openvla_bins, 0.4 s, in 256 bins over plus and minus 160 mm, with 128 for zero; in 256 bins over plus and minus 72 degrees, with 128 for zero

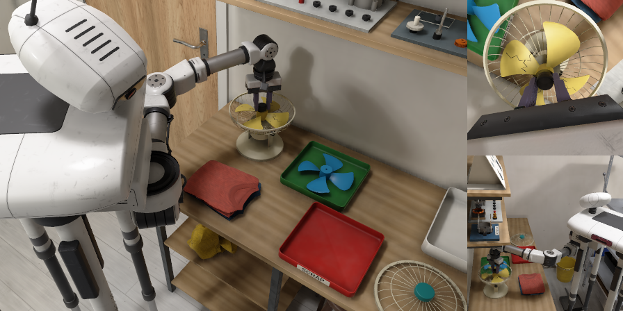R 98 -171 1458, 1 73 69, -98 13 -13, 31. Base. Camera 1059, 0 -73 -69

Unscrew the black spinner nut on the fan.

128 128 128 128 107 109 1 128 128 128
